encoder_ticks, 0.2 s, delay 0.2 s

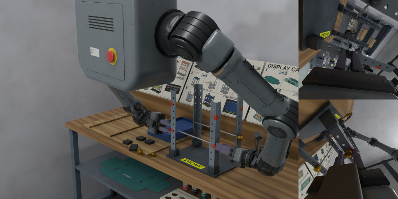R joints 43 31 -99 64 9 58 -114, 423 -22 127, -5 100 -1, -94 -4 34, 31. L joints 35 49 -86 56 -4 81 -44, 410 262 127, 5 -100 0, 20 1 98, 19. Torso joints 633. Base. Camera -687 -983 754, 59 75 -28, 79 -62 -1
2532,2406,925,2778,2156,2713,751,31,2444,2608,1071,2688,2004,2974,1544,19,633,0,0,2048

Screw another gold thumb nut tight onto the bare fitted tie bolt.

2546,2403,883,2777,2224,2707,620,19,2444,2605,1087,2683,1936,2975,1635,0,633,0,0,2048
